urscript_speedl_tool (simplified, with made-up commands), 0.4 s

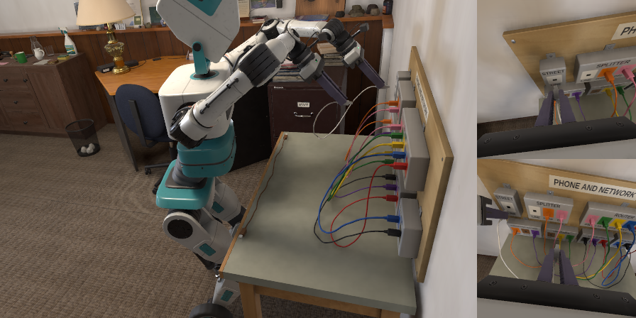R 288 470 1087, 63 75 -22, -32 -1 -95, 14. L 461 488 1236, 63 75 -21, -31 -1 -95, 14. Base. Camera 769, -6 52 85, 99 11 0

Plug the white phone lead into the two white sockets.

right: speedl(in_tool([0.004, -0.011, -0.001, 0.04, 0.00, -0.01]), a=5)
right: rq_move(255)
left: speedl(in_tool([0.012, 0.001, 0.014, 0.00, 0.00, 0.00]), a=5)
left: rq_move(255)
set_base([0.000, 0.000, 0.000])
